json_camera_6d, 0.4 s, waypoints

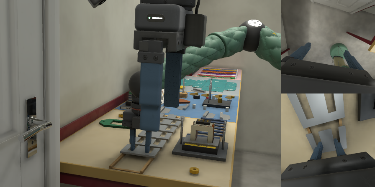R -2 176 1158, -4 98 20, 96 10 -28, 38. L 26 17 443, -4 98 19, 27 -18 95, 110. Base. Camera 422, 4 -98 -19
{"right": {"position": [-0.002, 0.176, 1.158], "rotation": [0.294, -0.175, 0.940, 0.955, 0.095, -0.281], "gripper": 0.038}, "left": {"position": [0.026, 0.017, 0.443], "rotation": [-0.962, -0.090, 0.259, 0.271, -0.177, 0.946], "gripper": 0.110}, "base": [0.000, 0.000, 0.000]}

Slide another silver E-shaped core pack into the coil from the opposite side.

{"right": {"position": [0.018, 0.119, 1.158], "rotation": [0.060, -0.186, 0.981, 0.997, 0.050, -0.052], "gripper": 0.028}, "left": {"position": [0.026, 0.017, 0.442], "rotation": [-0.962, -0.091, 0.259, 0.271, -0.176, 0.946], "gripper": 0.110}, "base": [0.000, 0.001, 0.000]}
